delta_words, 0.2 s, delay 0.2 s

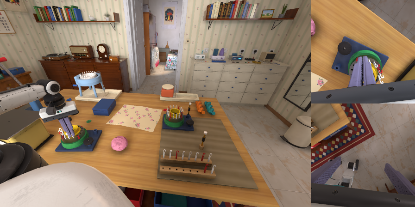R 434 189 -16, 0 100 0, 70 0 -72, 128. L -432 463 459, 0 100 0, -82 0 -57, 3. Base. Head 46 32. Camera 573, 0 52 85, 100 0 0

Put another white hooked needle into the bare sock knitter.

R right 0 L down 11 close 3 B500500500 E499500
